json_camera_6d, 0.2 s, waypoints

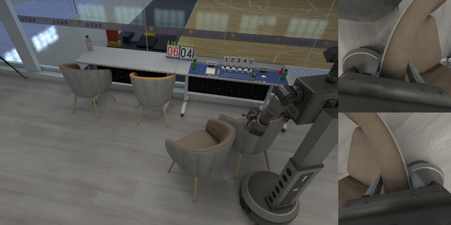R 1125 72 2141, -3 63 77, 79 49 -37, 63. L 762 124 2085, -3 63 78, 48 -68 56, 63. Base. Camera 2269, 0 -74 -67
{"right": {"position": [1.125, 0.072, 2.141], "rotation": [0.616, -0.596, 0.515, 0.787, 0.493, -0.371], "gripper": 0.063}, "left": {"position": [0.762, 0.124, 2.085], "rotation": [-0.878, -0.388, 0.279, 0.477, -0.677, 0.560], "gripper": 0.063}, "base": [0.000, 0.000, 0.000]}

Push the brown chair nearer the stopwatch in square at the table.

{"right": {"position": [1.125, 0.068, 2.135], "rotation": [0.609, -0.601, 0.517, 0.792, 0.497, -0.355], "gripper": 0.030}, "left": {"position": [0.763, 0.121, 2.081], "rotation": [-0.875, -0.392, 0.282, 0.483, -0.680, 0.552], "gripper": 0.030}, "base": [0.015, 0.000, -0.015]}
